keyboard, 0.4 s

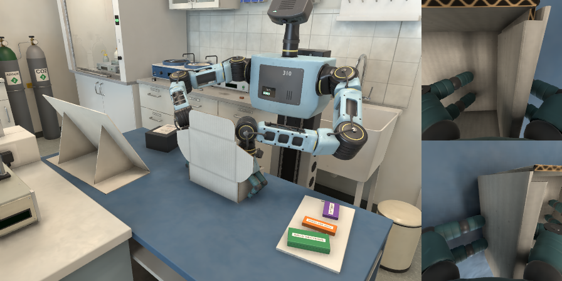R -18 519 961, 33 89 -30, 66 -45 -60, 13, tips 19 -16 107, 19 14 106, -19 14 107, -19 -13 106. L 117 521 832, 3 100 -3, 73 -4 -68, 49, tips 19 33 116, 19 -33 116, -19 -33 116, -19 33 116. Base. Camera 1407, 0 38 93, 100 -1 0

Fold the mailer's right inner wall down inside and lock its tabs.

R> a1 f7 index 0 1 2 L> x1
